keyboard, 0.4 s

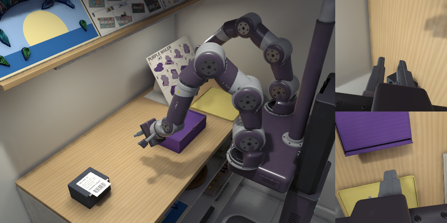R 120 811 1357, -16 98 -10, -81 -7 59, 0. L -135 782 961, -61 65 46, 44 75 -49, 24. Base. Camera 962, -2 56 83, 100 3 0

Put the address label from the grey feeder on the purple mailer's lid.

R> r1 L> a42 f29 s106 i14 q3 j8
